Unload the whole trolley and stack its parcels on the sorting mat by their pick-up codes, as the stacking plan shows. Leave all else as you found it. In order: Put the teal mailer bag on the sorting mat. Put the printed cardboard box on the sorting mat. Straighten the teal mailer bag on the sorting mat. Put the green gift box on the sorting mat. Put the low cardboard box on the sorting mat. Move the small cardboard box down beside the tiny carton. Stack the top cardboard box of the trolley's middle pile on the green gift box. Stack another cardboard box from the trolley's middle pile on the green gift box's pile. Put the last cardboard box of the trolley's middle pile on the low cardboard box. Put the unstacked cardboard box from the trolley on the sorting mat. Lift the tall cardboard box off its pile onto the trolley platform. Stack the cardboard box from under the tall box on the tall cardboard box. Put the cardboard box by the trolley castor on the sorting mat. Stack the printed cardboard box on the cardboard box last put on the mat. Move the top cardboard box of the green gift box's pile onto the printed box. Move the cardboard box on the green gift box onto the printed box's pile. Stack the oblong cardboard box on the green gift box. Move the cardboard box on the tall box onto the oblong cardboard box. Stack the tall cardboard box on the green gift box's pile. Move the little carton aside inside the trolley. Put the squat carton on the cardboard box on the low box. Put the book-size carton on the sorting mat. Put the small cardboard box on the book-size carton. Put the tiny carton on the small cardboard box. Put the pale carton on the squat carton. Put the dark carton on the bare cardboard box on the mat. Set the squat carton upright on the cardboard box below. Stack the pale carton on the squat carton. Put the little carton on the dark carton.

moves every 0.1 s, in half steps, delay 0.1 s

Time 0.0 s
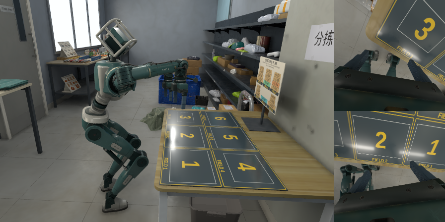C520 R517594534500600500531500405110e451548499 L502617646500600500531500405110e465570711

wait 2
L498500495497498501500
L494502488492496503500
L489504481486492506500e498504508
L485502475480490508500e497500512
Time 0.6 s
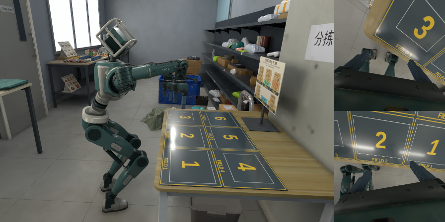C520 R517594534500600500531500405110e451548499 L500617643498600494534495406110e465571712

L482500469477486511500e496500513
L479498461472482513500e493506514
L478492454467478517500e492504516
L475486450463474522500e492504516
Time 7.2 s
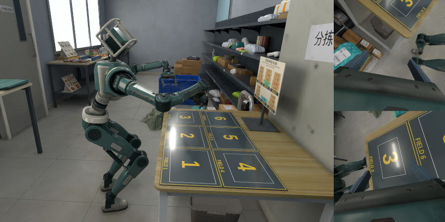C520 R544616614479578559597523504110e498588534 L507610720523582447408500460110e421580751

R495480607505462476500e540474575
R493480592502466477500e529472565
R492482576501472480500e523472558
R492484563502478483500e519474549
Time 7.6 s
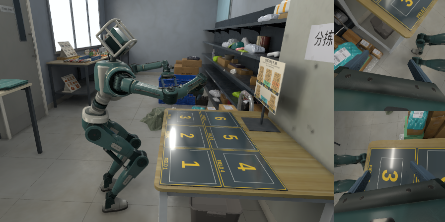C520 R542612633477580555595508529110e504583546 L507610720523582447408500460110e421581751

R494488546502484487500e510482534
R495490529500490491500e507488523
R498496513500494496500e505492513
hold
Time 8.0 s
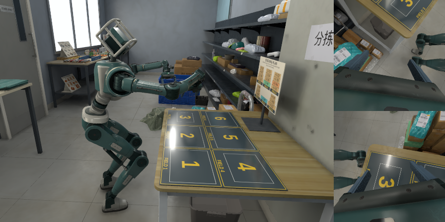C520 R541610642477582553592500539110e507579555 L507610720523582447408500460110e421580751

R500500500
hold
hold
B500501499
B502505495
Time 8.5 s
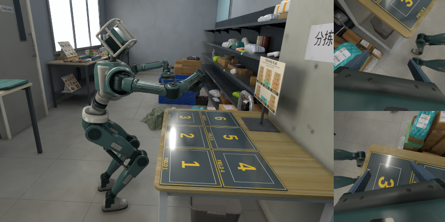C520 R541610642477582553592500540110e507578555 L507610720523582447408500460110e421580751

B504510489
B505516484
B507521479
B509525474
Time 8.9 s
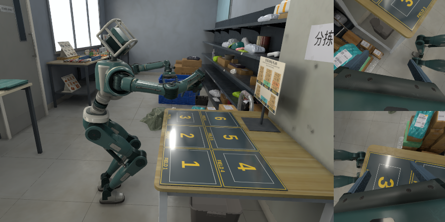C520 R542610642479582554593500536110e505578556 L511610721521582447407500464110e425580755

B511529469
B512532466
B512533465
B513535463
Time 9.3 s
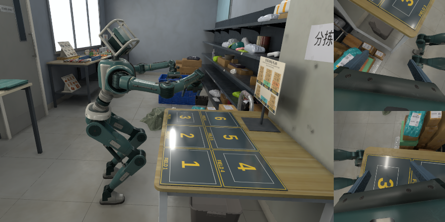C520 R544610642485582556597500526110e498578561 L522610725515582445403500474110e441580768

B513535463
B513535463
B512533465
B511531467
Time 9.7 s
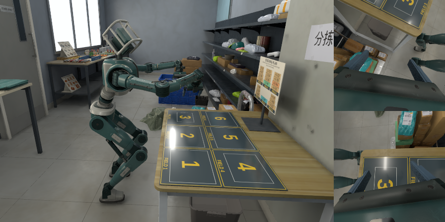C520 R547610642492582557599500515110e491578567 L534610727509582443401500485110e459580779

B510528471
B509524475
B507519479
B505514484
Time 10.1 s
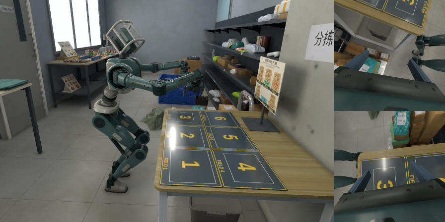C520 R548610642496582557600500508110e488578571 L542610727505582443400500492110e469580784

B503509490
hold
B500502500
B500504499
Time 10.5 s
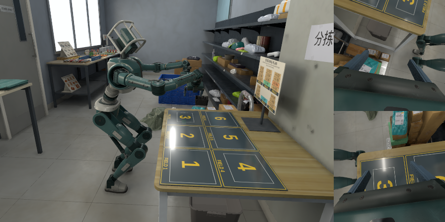C520 R549610642497582558600500505110e487578573 L545610727503582443400500495110e474580787

B501507498
B501510497
B502513496
B502515495
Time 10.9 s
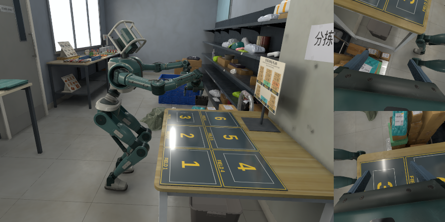C520 R549610645498582558600500504110e486578576 L546610730503582443400500496110e476580790

B502518494
B502520494
B503523493
B504525492
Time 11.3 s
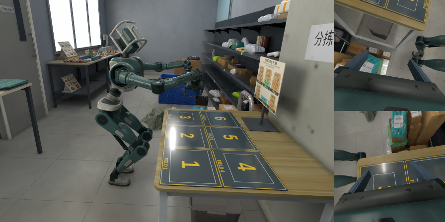C520 R550610651499582558600500502110e486578583 L548610736502582443400500497110e480580798

B504527492
B504529491
B504531490
B504533490
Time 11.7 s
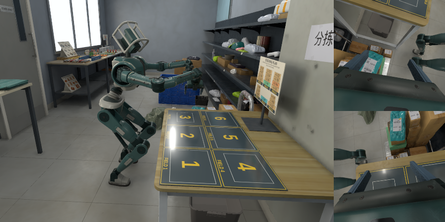C520 R551610658500582558600500500110e486578591 L552610744500582443400500500110e484580805

B504534490
B504536489
B505536488
B505537488
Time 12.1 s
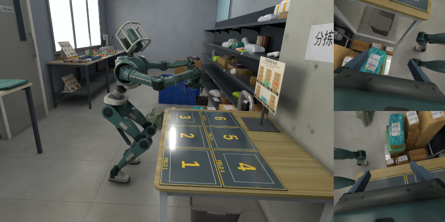C520 R554610670502582558600500496110e486578607 L557610756498582443400500504110e492580821

B505538488
B505539488
B505540488
B505540488
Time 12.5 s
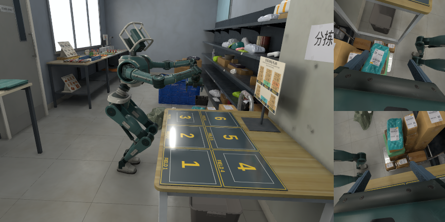C520 R557610682504582557600500493110e486578621 L563610767496582443400500507110e501580835

B505540488
B506539488
B506538488
B505537488
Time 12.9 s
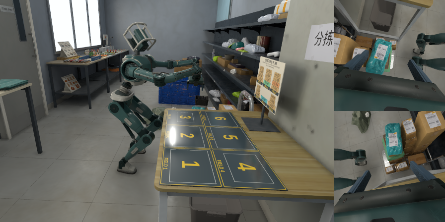C520 R560610692506582557599500489110e487578632 L569610777494582443401500510110e508580845

B504537488
B504536489
B505535489
B505533490
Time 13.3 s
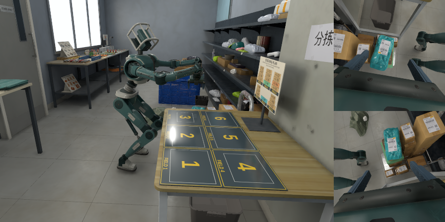C520 R563610703508582557599500486110e488578645 L575610788492582443401500514110e517580858

B504532490
B504530491
B504528491
B503526492
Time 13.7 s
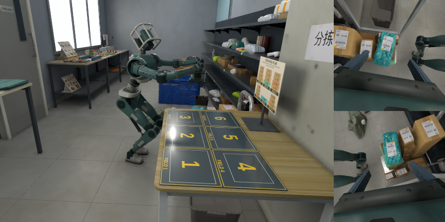C520 R566610712510582557599500483110e490578657 L581610796491582443401500517110e525580869

B503524493
B503521494
B502519494
B502516494
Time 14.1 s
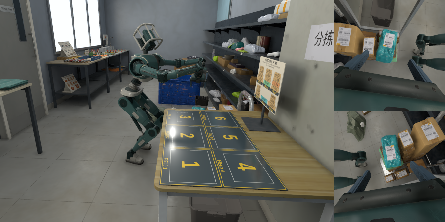C520 R569610719511582556598500481110e492578666 L586610803489582443402500519110e531580876

B502514495
B501511497
B501508498
B501505498
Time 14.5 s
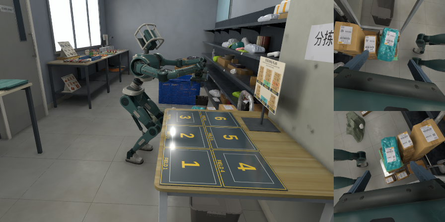C520 R570610723512582556598500480110e492578671 L588610806489582444402500520110e535580881

hold
hold
hold
hold
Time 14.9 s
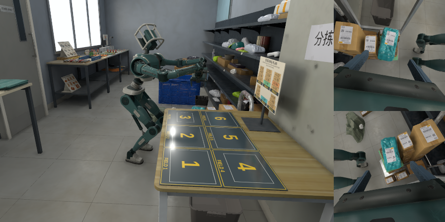C520 R571610723512582556598500479110e493578672 L588610806488582444402500521110e536580882

hold
R500506500e500506500 L500506500e500506500
R500520500e500520500 L500520500e500520500
R500538500e500536500 L500538500e500536500
R500548500e500546500 L500548500e500544500
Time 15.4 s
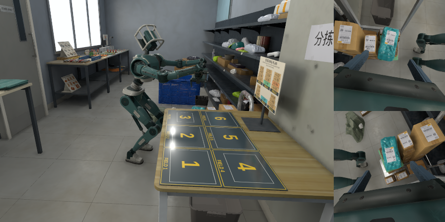C520 R571613723512582556598500479110e493580672 L588613806489582444402500521110e536582882

R500550500e500548500 L500550500e500546500
R500546500e500544500 L500546500e500544500
R500538500e500538500 L500538500e500540500
R500522500e500528500 L500522500e500530500
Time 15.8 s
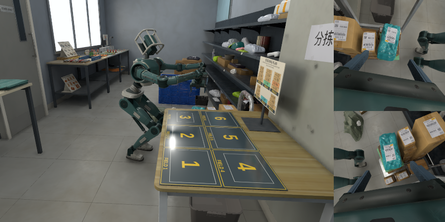C520 R571625723512582556598500479110e492593672 L588625806488582444402500521110e536594882

hold
R500498500
hold
hold
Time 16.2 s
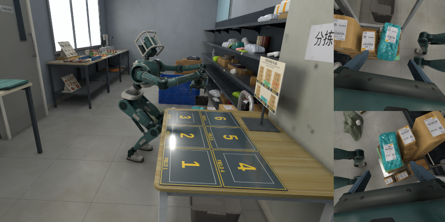C520 R571625723512582556598500479110e493594672 L588625806489582444402500521110e536596882

hold
R500514500500500500491 L500512500500500500491
R500528500 L500528500
R500546500500500500491 L500546500
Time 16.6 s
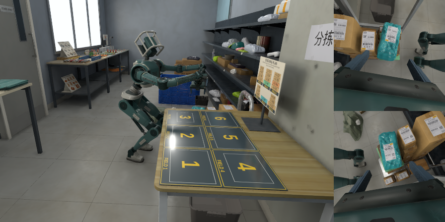C520 R571628723512582556598500479101e492595672 L588628806488582444402500521101e536597882

R500560500500500500491 L500560500500500500491
R500574500 L499574502
R500582500 L499584502
R500584500e496532505 L500586500
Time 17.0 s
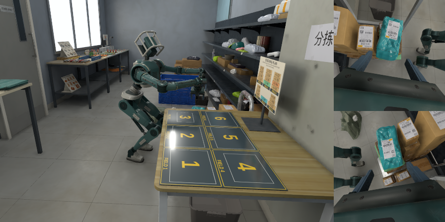C520 R570641723512582556598500479092e491601672 L588641806488582444402500521092e535601882

R501586498e495532506 L498586499
R501576498e497534510 L498576499
R500566500500502500500e496530509 L499566502502500501500
R500550500e499518506 L499550502
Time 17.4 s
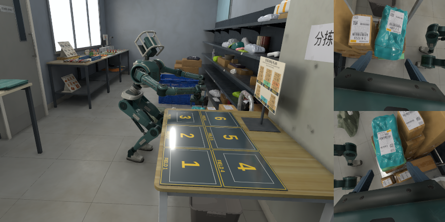C520 R570659723512582556598500479092e491608674 L588659806488582444402500521092e533608881

R500534500 L500534500
R500514500 L500518500
R500504500
L500500500
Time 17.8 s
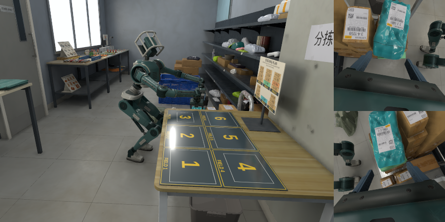C520 R570665723512582556598500479092e491611675 L588665806488582444402500521092e533611879

R500500500
R500502500 L500502500
R500514500 L500512500
R502530501 L500528500e500506496
R502548501 L499548502e499512493
R502562501500498500500 L499564502e499520488
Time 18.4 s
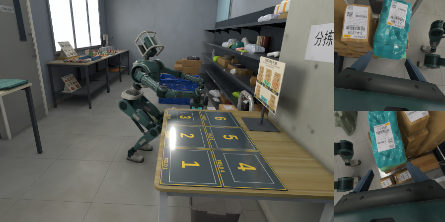C520 R570668723512582556598500479092e491613676 L588668806488582444402500521092e533612879

R502572501 L499572502501502498500
R501574503 L499574502
R500566500 L499566502
R501554498 L500554500
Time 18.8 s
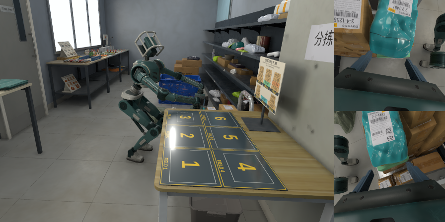C520 R571683723511582556598500480092e492619681 L588683807488582444402500522092e533617875

R503542499 L500542500
R503534499 L500534500
R500526500 L500526500
R500522500 L500522500
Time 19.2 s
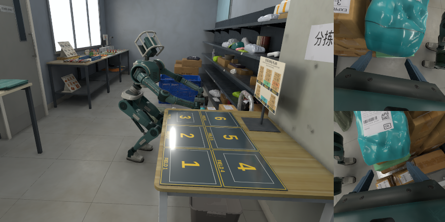C520 R571693723511582556598500480092e493624686 L588693807488582444402500521092e533622871

R502516501 L500516500
R502510501 L498510499
R502504510 L496504489
R503502521 L495502478
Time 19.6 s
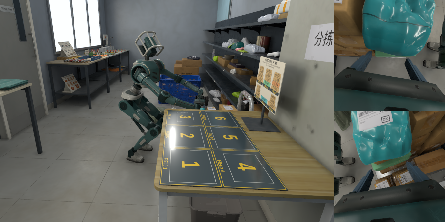C520 R571697723511582556598500480092e494625688 L588697806488582444402500521092e533624870

R505500527 L495502473
R505500527 L495500473
R505500527 L495500473
R505500527e509496509 L493500472
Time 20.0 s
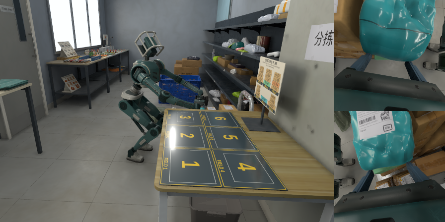C520 R572697729511582556598500480092e495626691 L587697801488582444402500521092e534625867

R506500529e508494511 L493498472
R506498529 L494498471
R507498528 L496498471
R506498525 L495496473
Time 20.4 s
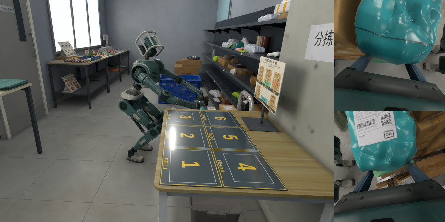C520 R573698733511582555598500480092e497625693 L586698796488583445402500521092e534625865

R505496518
hold
L499498493
hold
R501496507503500499493 L499496493497500501493
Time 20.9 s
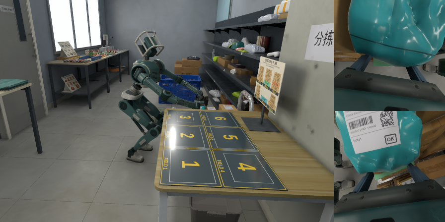C520 R573698735511582555598500479092e497625694 L586697794488583445402500521092e534625865

R501492507 L498492495
R502484505501500498493 L498484495498500499493e505488507
R500474504501500498493 L500476496498500499493
R500468504502500501493 L500470496498500499493
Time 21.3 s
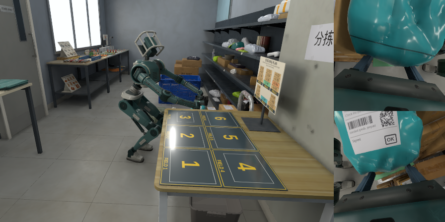C520 R573695736512582555598500479079e497624692 L586695794489582444402500521080e535623866

R500470504502500501493 L500470496499500502493
R500474504503500499493 L500472496499500502493
R500484504503500499493 L500482496498500499493
R503490504500498500493 L499492497498500499493
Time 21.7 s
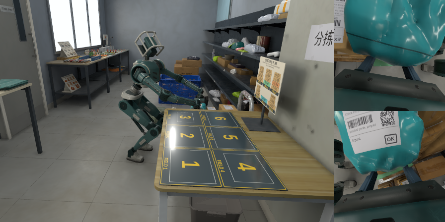C520 R573690736512582556598500479067e496623689 L586690794488582444402500521067e535621868

R503494504500498500493 L502498496498502499493
R502498505503500499493 L500496496500500500493
R500498504503500499493 L498496495500500500493
hold
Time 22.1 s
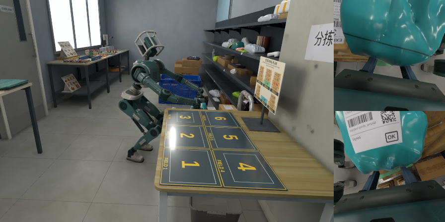C520 R573690736512582556598500479055e496623689 L585690794488582445402500521055e535621868

hold
L500498496
R503492504 L500492496
R503480504 L500480496
R500460504 L502462496
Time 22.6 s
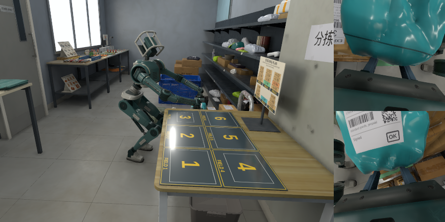C520 R573690736511582556598500479055e496623689 L585689794488582445402500521055e535621868

R500442504 L500442496
R500426504 L500426496
R499414502e499460471 L499416493497500501500
R494414495e498456468 L495414487
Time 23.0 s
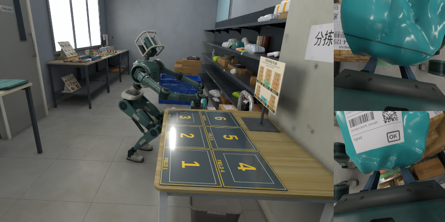C520 R573677736512582556598500479055e496618685 L585676794488582445402500521055e536617872

R490418484502498501500 L487418476498498499500
R483428470502496501500 L476428462498496499500
R477438456502494501500 L467440449497496501500e509476500
R472446442500492500500 L461446437499496502500
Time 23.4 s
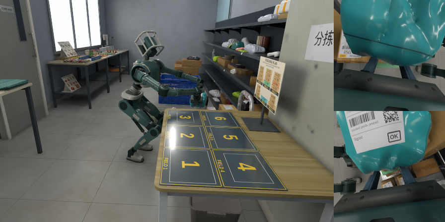C520 R570659729510582556598500481055e492609676 L581659787490582444402500518055e537609875

R469452436501492498500 L454450429500494500500
R466456433503492499500 L451454426498494499500
R467456431502492501500 L451454426498494499500
R467454431502492501500 L449456427497492501500
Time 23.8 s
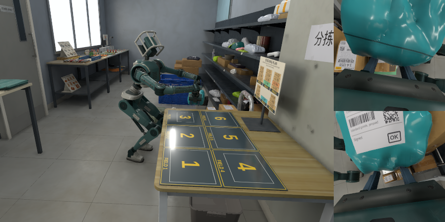C520 R564651715508582556599500486055e487606669 L572651774492582444401500514055e539607872

R464456432503492499500e468474469 L450456425497492501500
R464454432501492498500 L451456426498494499500
R466454433500492500500 L451454426498494499500e523478451
R469458436502492501500 L452456428499494502500
